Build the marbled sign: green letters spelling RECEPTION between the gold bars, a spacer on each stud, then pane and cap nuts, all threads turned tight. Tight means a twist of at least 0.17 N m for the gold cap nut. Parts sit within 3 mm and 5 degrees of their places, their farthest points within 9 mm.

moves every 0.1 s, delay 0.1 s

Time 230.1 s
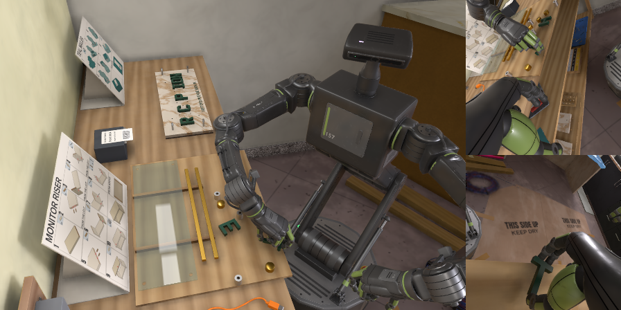C541 R533733426499600500596501472052t515513624i523579625m507580625r490541557l479541552e499690504 L585720374500600501579501439069t515495624i524411625m507411625r490460566l479461560e662682397

R490475511 L462501533500484500500
R481481518r500501499 L461501534500484500500e491496497
R473488525 L460501534500484500500
R466493531 L460501533500483501500
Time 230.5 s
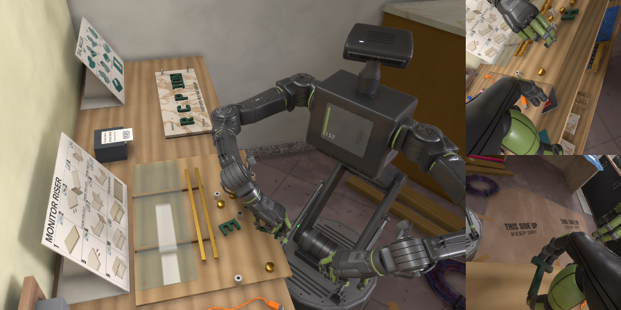C541 R527724432499600500596501472052t514513624i523579625m507580625r490542556l478542551e495685511 L568721388500600501591500458069t515496624i524411625m507411625r490460566l479461560e659681397

R464496534 L460501533500483501500
R464496534 L460501532500483500500
R464496533e489499530 L460501532499483500500
R464496533e490495528 L461501533499483500500
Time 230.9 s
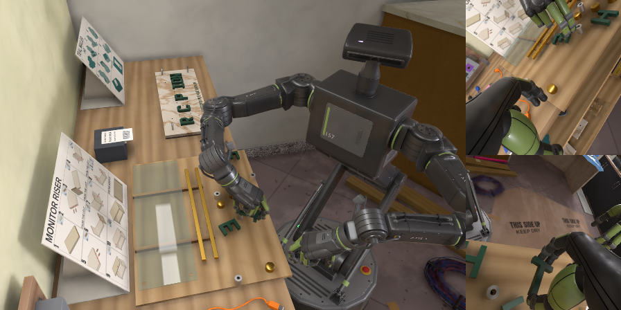C541 R511722446500600500596500472052t514513624i523579625m507580625r490542556l478542551e488686525 L550722402500600501598500483069t515496624i524411625m507411625r490460566l479461560e647678395

R464496533 L461501533500483501500e460491501
R464497534 L461503532500483500500
R464494533 L460499531500483500500
R464497533 L461501532500483500500
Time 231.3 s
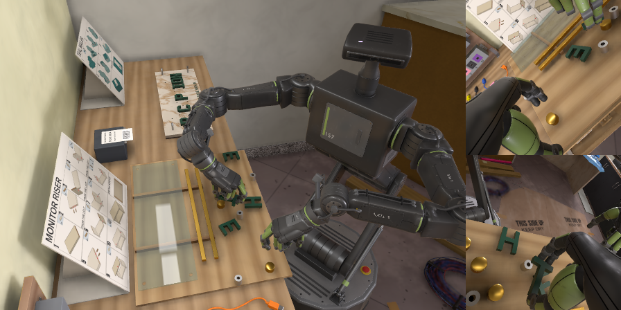C541 R495721461500600500596500472052t514513624i523579625m507580625r490542556l478542551e485684537 L532723416500600500600500507069t515496624i524411625m507411625r490460566l479461560e628675397

R464496532 L461500532499483501500
R466495532500500500500 L461501531499483501500e447494520
R468496530 L461501531500483500500e447495525
R474497524 L463502530500484500500e450499528
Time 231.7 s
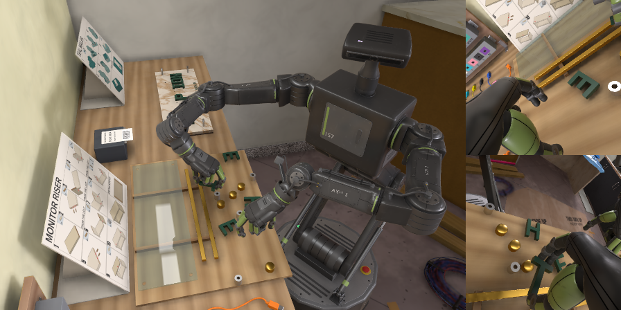C541 R480720475500600499596499472052t514513624i523579625m507580625r490542556l478542551e484684546 L515723430500600500595500532069t515496624i524411625m507411625r490460566l479461560e605672406

R484497516 L466504528500485501500e455500530
R493497508 L474508521500489501500
R499498503 L485513512500493501500
L494513505
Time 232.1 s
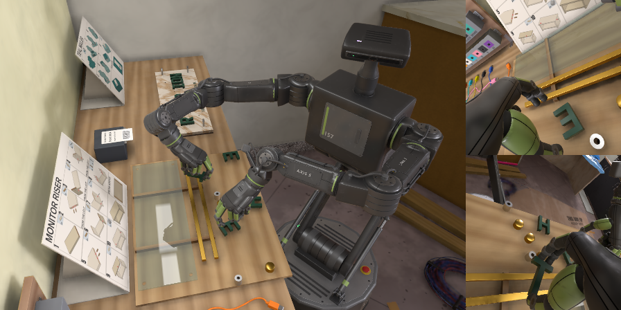C541 R473719481500600499596499472052t514513624i523579625m507580625r490542556l478542551e484683548 L501727442500600500587500550069t515496624i524411625m507411625r490460566l479461560e590674416

L499510502
L501506501499500500500
hold
hold
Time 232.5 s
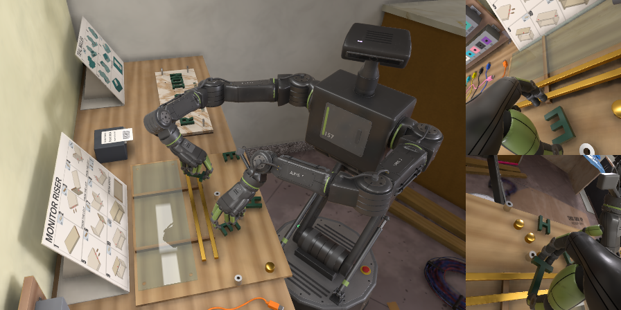C541 R473719481500600500596500472052t514513624i523579625m507580625r490542556l478542551e484683548 L500731442500600500586500551069t515496624i524411625m507411625r490460566l479461560e589676417

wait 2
Rt503530494i499485498r500501500
hold
R503499499 L502499498
R503499498 L503499498
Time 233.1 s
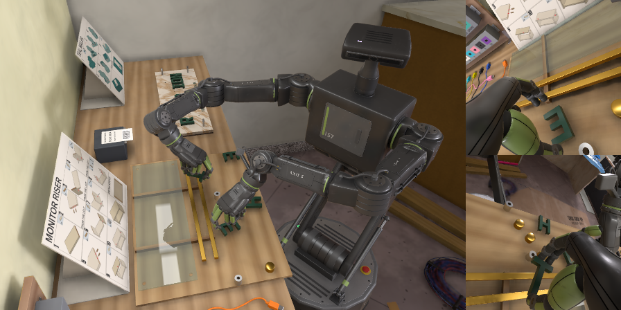C541 R473719481500600500596500472052t515513624i524579626m507580625r490543556l478542551e484683548 L500731442500600499586500551069t515496624i524411625m507411625r490460566l479461560e589676417

hold
hold
hold
L501501501501500501500
L501505501
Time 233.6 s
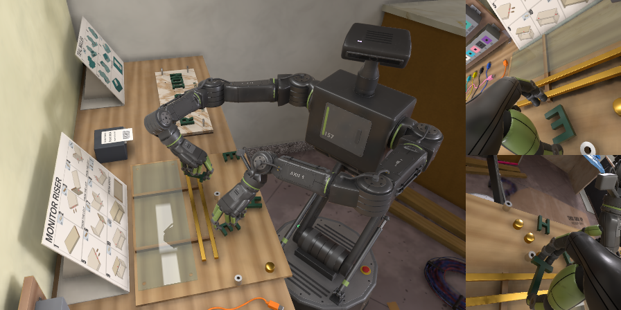C541 R473719481500600500596500472052t515513624i524580626m507580625r490543556l478542551e484683547 L500731442500600500586500551069t515496624i524411625m507411625r490460566l479461560e590676417

L501509501501501501500
L501511502
L501510501
L501509501500501500500
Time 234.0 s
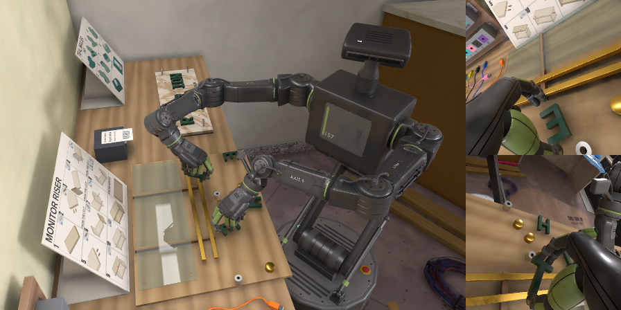C541 R473719481500600500596500472052t515513624i524580626m507580625r490543556l478542551e484683547 L500736442499600501586500551069t515496624i524411625m507411625r490460566l479461560e590679416

L501506500
L502503500
L502501500
hold
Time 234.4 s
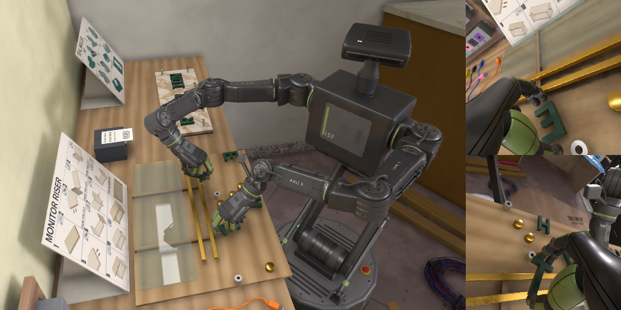C541 R473719481500600500596500472052t515513624i524580626m507580625r490543556l478542551e484683547 L500738443499600501587500550069t515496624i524411625m507411625r490460566l479461560e590681416

hold
hold
Lt500495500i500506500m500505500
hold
Lt500495500i500506500m500505500
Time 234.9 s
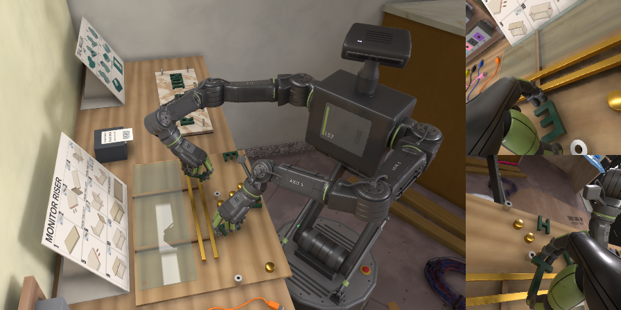C541 R473719481500600500596500472052t515513624i524580626m507580625r490543556l478542551e484683547 L500739442499600501587500550062t515492624i524416625m507415625r490460566l479461560e590681416

Lt500495500i500505500m500505500
Li500505500m500505500
Lt500501500i500501500m500505500
Lt500496500i500502500m500501500
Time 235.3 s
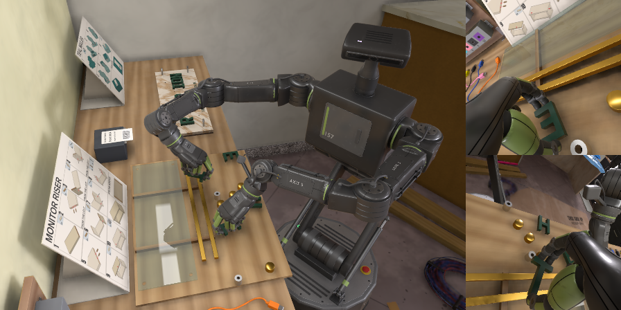C541 R473719481500600500596500472052t515513624i524580626m507580625r490543556l478542551e484683547 L500739442499600501587500550056t515490624i524419625m507420625r490460566l479461560e590681416

Lt501483498i499507499m499505499r500499498l500499498
Lt501472496i499512499m499510498r500500497l500500497
Lt502470494i499514498m499513497r500500497
Lt502470494i499517498m500515497r500500497l501500498
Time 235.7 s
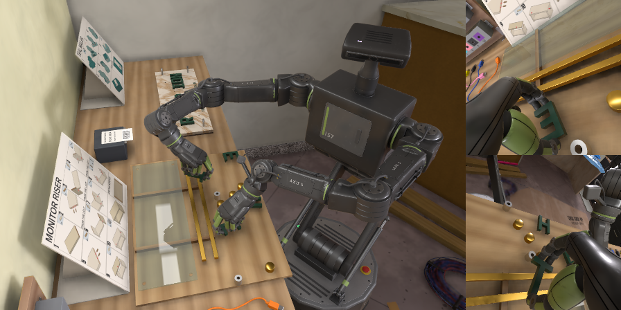C541 R473719481500600500596500472052t515513624i524580626m507580625r490543556l478542551e484683547 L500739442499600501587500550052t515487624i524420625m506419625r490460563l479461557e590681416

Lm500516496r500500497l501499498
Lr500500497l501499498
Lr500500497l500500498
hold
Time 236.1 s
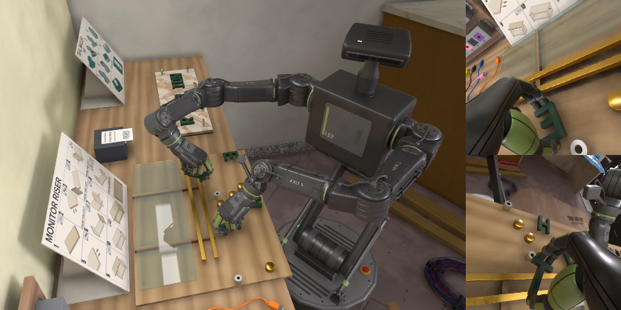C541 R473719481500600500596500472052t515513624i524580626m507580625r490543556l478542551e484683547 L500739443499600501587500550052t515488624i524421626m506420625r491460560l479460554e590681416

R501499500500503500500 L501497500m499514496r500499497l500500498
R501499500500508500500 L501493500
R502498501500516500500e500498517 L501486500
R502498501500525500500 L502478501m500514497r499499499l500499499
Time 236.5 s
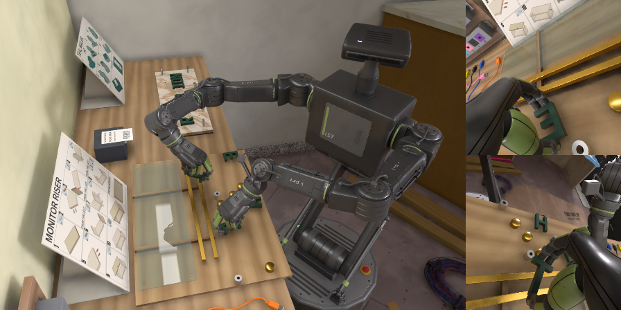C541 R473719480500600500592500460052t515513624i524580626m507580625r490543556l478542551e484683551 L500736442499600501587500550052t515488625i524421626m506420625r491459557l479460552e590679416

R502498501500532500500 L502472501e500483501
R502499501500536500500 L502472500
R501498500500537500500 L501476499r500499499l500499499
R501498500500537500500 L501483499
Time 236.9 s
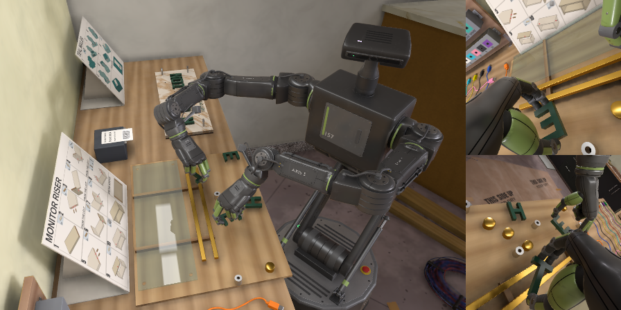C541 R473719481500600500559500419052t515513624i524579626m507580625r490543556l478542551e486683565 L500725443499600501587500550052t515488625i524421626m506420625r490458557l478459552e590673416

R502499500500535500500 L502491500
R502499500500534500500e506494524 L501495500
R502498500499529500500
R502498500499520500500
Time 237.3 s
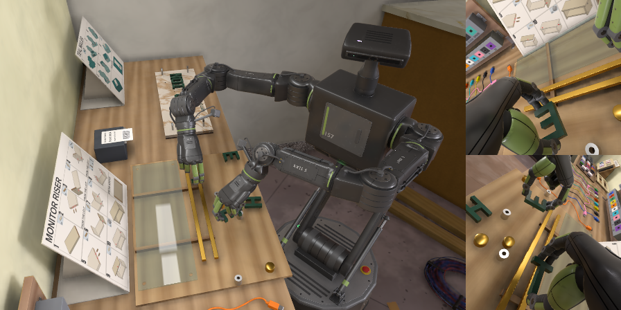C541 R473719481500600500514500401052t515513624i524579626m507580625r490543556l478542551e489682576 L500723443499600501587500550052t515488625i524421626m506420625r490458556l478458551e590672416

R502499500500512500500
hold
hold
L502499500
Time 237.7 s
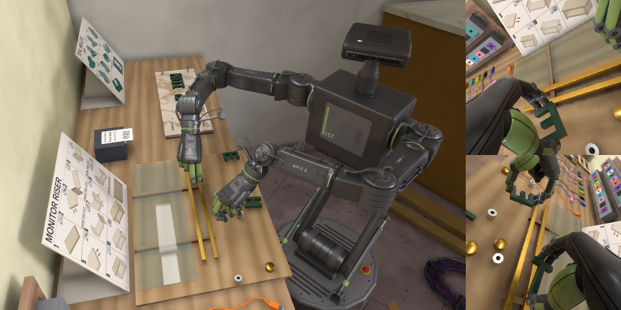C541 R473719481500600500503500400052t515513624i524579626m507580625r490543556l478542551e489681577 L500723443499600501587500550052t515488625i524421626m506420625r490458556l478458551e590672416

hold
B500499498
B500497493
B501495486
R500499501 B502492478
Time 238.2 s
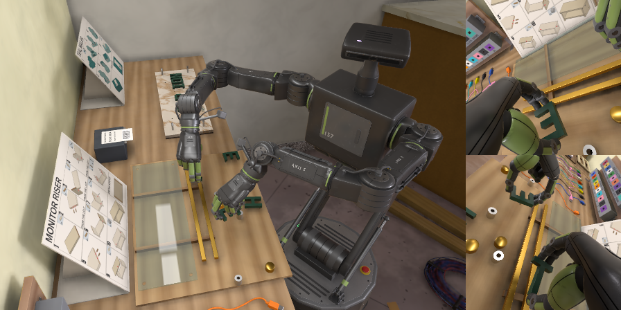C541 R472719484500600500501500400052t515513624i524579626m507580625r490543556l478542551e490681580 L498723445499600501588500548052t515488625i524421626m506420625r490458556l478458551e587672418

B502489470
B502486463
B503483456
B503481450
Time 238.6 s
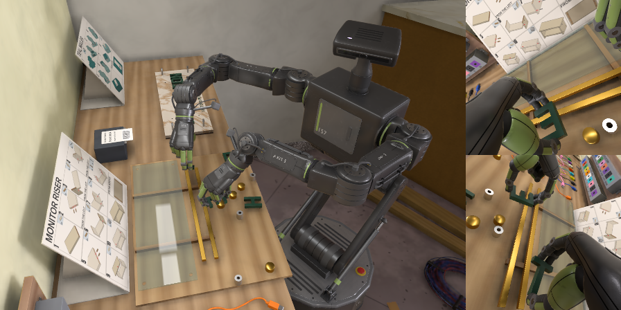C541 R464719503500600500490500400052t515513624i524579626m507580625r490543556l478542551e492682597 L485723462499600501592500538052t515488625i524421626m506420625r490458556l478458551e571672424

B503479444
B503477438
B503475433
B503473429
